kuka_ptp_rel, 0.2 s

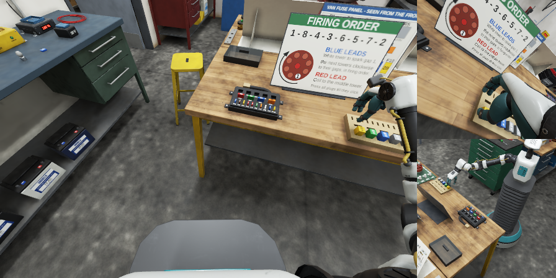R joints 29 56 93 42 -82 22, 512 -557 110, 0 -1 -100, 93 -38 0, 39, tips 15 20 124, 24 74 125, 6 74 125, -10 41 66, -21 39 60. Torso joints 301. Base. Camera 101 -7 531, 59 0 -81, -1 -100 0

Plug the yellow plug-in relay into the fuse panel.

PTP_REL {A1 -2.74, A2 4.32, A3 -2.79, A4 5.03, A5 4.70, A6 -2.03}
GRIP(38.6)
